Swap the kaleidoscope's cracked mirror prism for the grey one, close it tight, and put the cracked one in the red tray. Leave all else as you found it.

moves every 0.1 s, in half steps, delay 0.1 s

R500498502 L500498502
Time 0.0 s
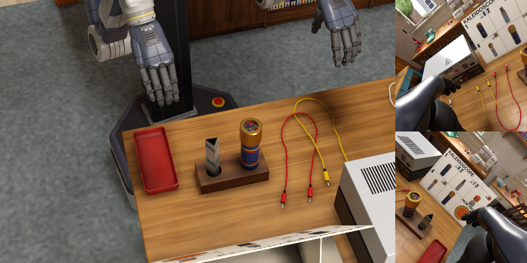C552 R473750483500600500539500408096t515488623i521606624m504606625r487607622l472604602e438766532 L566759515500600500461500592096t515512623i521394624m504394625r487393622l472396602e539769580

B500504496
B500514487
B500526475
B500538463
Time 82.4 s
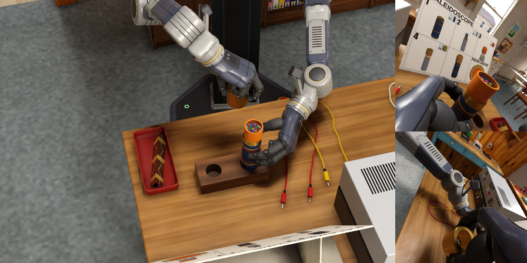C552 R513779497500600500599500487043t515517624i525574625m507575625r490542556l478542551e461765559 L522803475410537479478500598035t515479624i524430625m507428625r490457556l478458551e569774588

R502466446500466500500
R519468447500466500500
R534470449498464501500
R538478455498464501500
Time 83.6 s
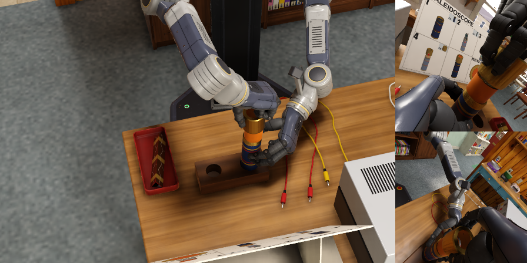C552 R522774475500600500587500549043t515517624i525574625m507575625r490542556l478542551e474730529 L522803475410537480478500598035t515479624i524430625m507428625r490457556l478458551e569774588

hold
hold
R499500504
R499504504
R499506504
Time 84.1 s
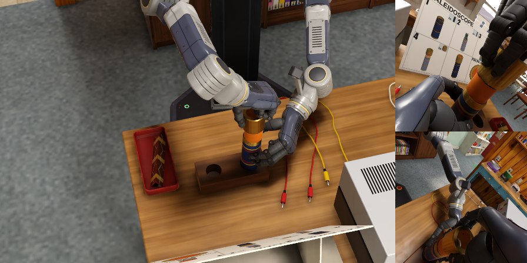C552 R522774475500600500588500548043t515517624i525574625m507575625r490542556l478542551e474731529 L522803475410537480478500598035t515479624i524430625m507428625r490457556l478458551e569774588

R499506504 Lt504465488m499518493
R499504502
R499506502
R501506504
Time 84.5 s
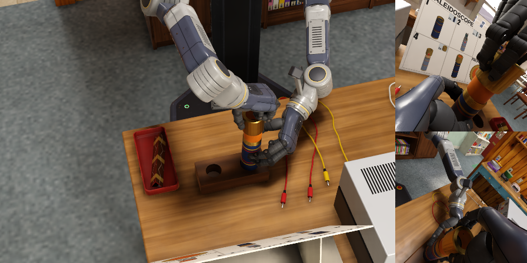C552 R522776475500600500588500548043t515517624i525574625m507575625r490542556l478542551e474731529 L522803475410537480478500598035t515479624i524430625m507428625r490457556l478458551e569774588

R501508504
R499508504
R499508504
R499508502
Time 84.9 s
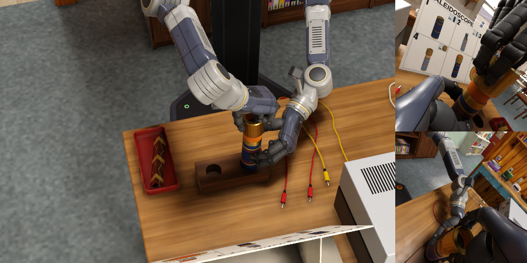C552 R522778475500600500588500548043t515517624i525574625m507575625r490542556l478542551e474732530 L522803475410537480478500598035t515479624i524430625m507428625r490457556l478458551e569774588

R499508502
R499508504
R501508504
R501506504
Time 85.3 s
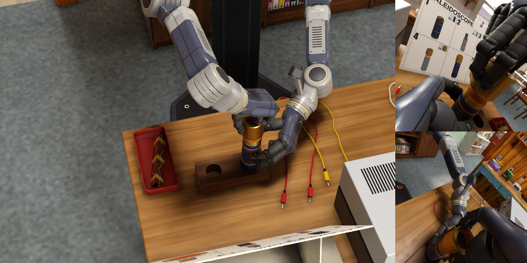C552 R522780475500600500588500548043t515517624i525574625m507575625r490542556l478542551e474732530 L522803475410537480478500598035t515479624i524430625m507428625r490457556l478458551e569774588

R499506504
R499508504
R499508502
R499508502
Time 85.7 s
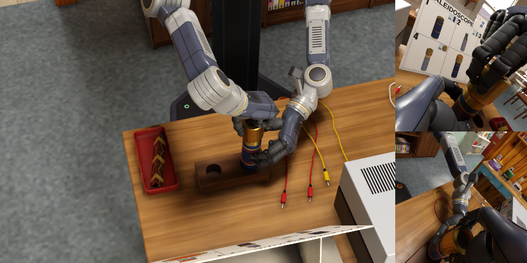C552 R522782475500600500588500548043t515517624i525574625m507575625r490542556l478542551e474733530 L522803475410537480478500598035t515479624i524430625m507428625r490457556l478458551e569774588

R499508504
R501508504
R499506504
R499504504
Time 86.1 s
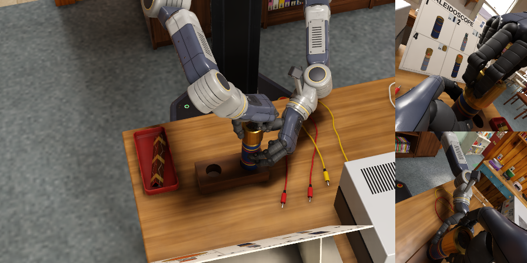C552 R522784475500600500588500548043t515517624i525575625m507575625r490542556l478542551e475733530 L522803475410537479478500598035t516479624i524430625m506428625r490457556l478458551e569774588

hold
R501498504 L501498502
hold
hold
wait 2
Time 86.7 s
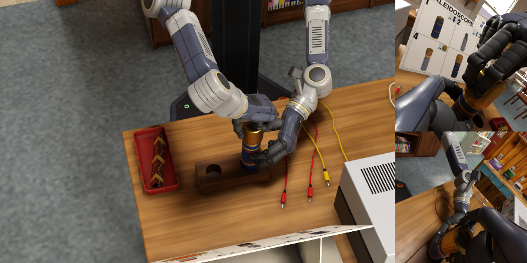C552 R522784475500600500588500548043t515517624i525574625m507575625r490542556l478542551e475733530 L521803475410537480478500598035t515479624i524430625m506428625r490457556l478458551e569774588

hold
R501500502500512500500t504536489r500501500
R501498504500530500500
R499500504500554500500
R499500502499574498500
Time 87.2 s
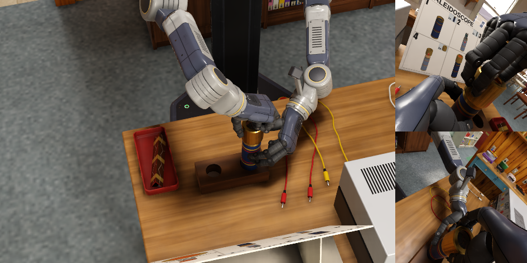C552 R522784475499600500594501533043t515517624i525574625m507575625r490543556l478542551e472738532 L522803475409537480478500598035t515479624i524430625m506428625r490457556l478458551e569774588

R499500502499586498500
R499500502500596500500
R501500504500602500500
R501500504500604500500
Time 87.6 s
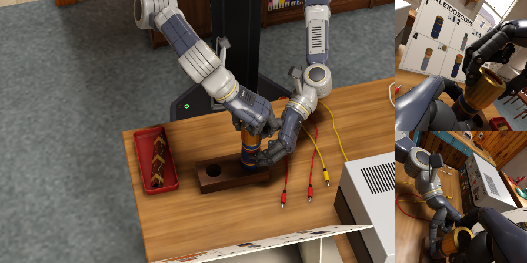C552 R521784475499600500594501466043t515517624i525574625m507575625r490543556l478542551e466755545 L521803475410537480478500598035t515479624i524430625m506428625r490457556l478458551e569774588

R502500501500604500500
R502500501500604500500
R501500502500604500500
R501500502499604502500
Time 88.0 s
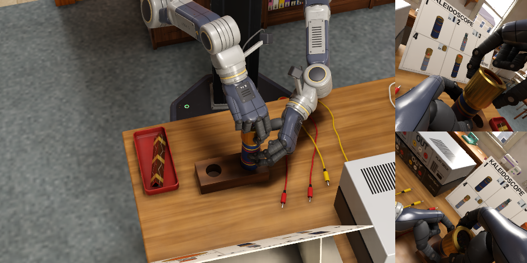C552 R522784475500600501550500413043t515517624i525574625m507575625r490543556l478542551e469764557 L521803475410537480478500598035t515479624i524430625m506428625r490457556l478458551e569774588

R501500504501604502500
R501500502501604502500
R501500502501606502500
R501500504501606502500
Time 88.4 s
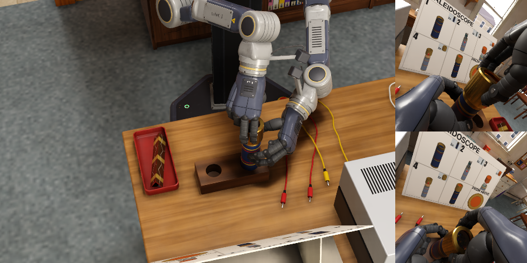C552 R522784475501600500463500407043t515517624i525574625m507575625r490543556l478542551e479762556 L521803475410537480478500598035t515479624i524430625m506428625r490457556l478458551e569774588

R501500504502602501500
R501500504502598501500
R501500504502582501500
R501500504502542501500t505536489i497480495m499482495
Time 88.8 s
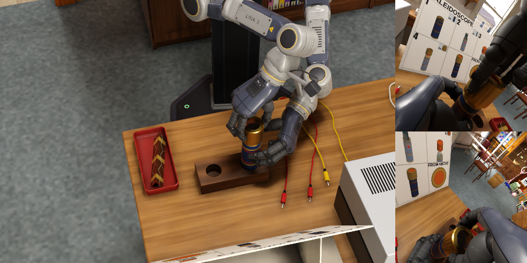C552 R522784475500600499409500458043t515517624i525574625m507575625r490543556l478542551e496749548 L521803475410537480478500598035t515479624i524430625m506428625r490457556l478458551e568774588

hold
hold
R501500504499500498500
hold
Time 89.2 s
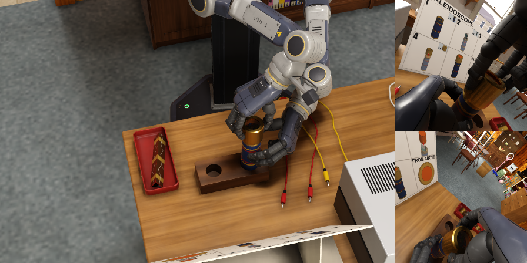C552 R522784475499600500405499469042t516517625i524574625m506574625r490543556l478542551e500744545 L521803475410537480478500598035t515479624i524430625m506428625r490457556l478458551e568774588

R501500502
Rt502523495i498488498m500489497
Rt500504500i500498500m500498500
R501500502502494499500t500499500i500501500m500501500
R501500502502484499500t500498500i500502500m500502500
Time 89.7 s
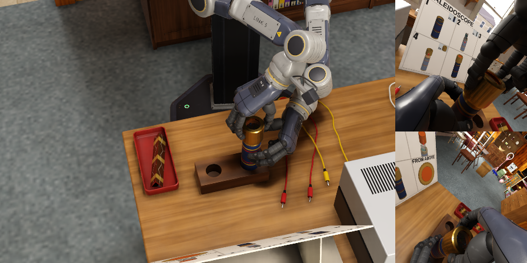C552 R522784475499600500405499468045t516516625i524575626m506575625r490543556l478542551e500744545 L522803475410537480478500598035t515479624i524430625m506428625r490457556l478458551e569774588

R499500502499464498500t500497500i500503500m500503500
R499500502499430498500t499494500i500506500m500506500r500499501l500499501e443560526
R497500503500404500500t499492500i500509500m500510500r500500503l501497503
R497498503500396500500t499496500i499506500m501506500r500499504l500499504
